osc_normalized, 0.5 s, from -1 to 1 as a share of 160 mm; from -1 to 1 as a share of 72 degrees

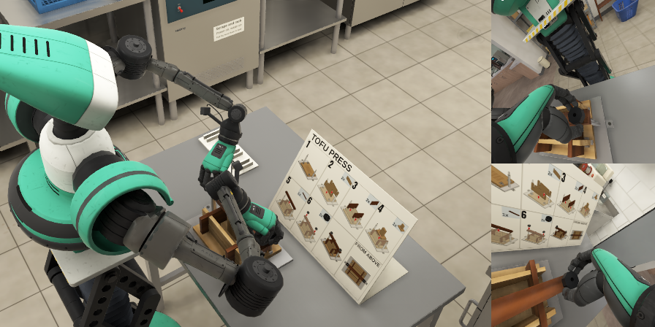R 373 -190 156, 0 0 -100, 70 -71 0, 36, tips 15 21 125, 24 72 125, 6 72 125, -10 43 56, -22 42 51. L 373 58 156, -1 0 -100, 93 38 0, 36, tips 15 -22 124, 25 -72 125, 6 -73 126, -10 -43 56, -22 -41 51. Base. Camera -219 -974 1409, 40 59 -70, 83 -56 1

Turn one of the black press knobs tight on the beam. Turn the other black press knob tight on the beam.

[-0.011, 0.000, -0.003, 0.004, 0.001, 0.761, 0.06, 0.000, -0.014, 0.000, 0.000, 0.013, 0.000, 0.000, 0.009, 0.000, 0.002, -0.017, 0.057, 0.001, -0.016, 0.051, -0.005, 0.003, -0.001, 0.008, -0.006, 0.763, 0.07, 0.000, 0.012, 0.000, -0.003, -0.018, 0.000, 0.000, -0.013, -0.003, 0.003, 0.010, 0.051, 0.002, 0.013, 0.048, 0.000, 0.000, 0.000]
